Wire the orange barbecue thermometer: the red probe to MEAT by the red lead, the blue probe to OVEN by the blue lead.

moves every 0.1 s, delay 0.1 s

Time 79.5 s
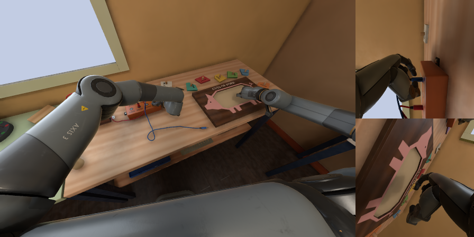C554 R609621389550539577413528541028t517516608i527577609m506544575r487540566e624558265 L462633384418552523492529405004t518468607i525440609m506456575r487460567e450554303 E491553

Lt500502500i500505500
Li500505500
Lt500498499i500501499r500500499
Lt501494498i500502498m500500497r500500497
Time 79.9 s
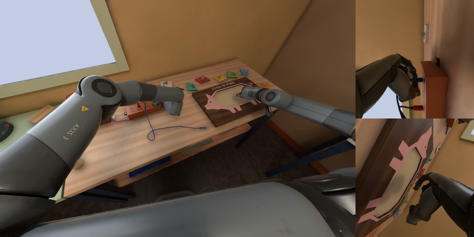C554 R609621389550539577413528541028t517516608i527577609m506544575r487540566e624558265 L462633385418552523492529405002t517469608i525445609m506456575r487460567e450555304 E491553

Lt500496498i500501498
Lt501496499i500503499m500500497r500500497
Lm500500497r500500497
Li500504498m500500497r500500497
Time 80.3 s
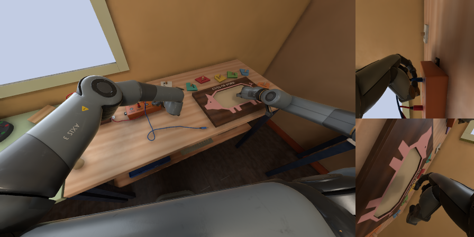C554 R609621389550539577413528541028t517516608i527577609m506544575r487540566e624558265 L462633385418552523492529405001t517467607i525444609m506456572r487460564e450555304 E491553

Lt501496499m500500497r500500497
Lt501495498m500500497r500500497
L499499500m500500497
L500498500m500500497r500499498
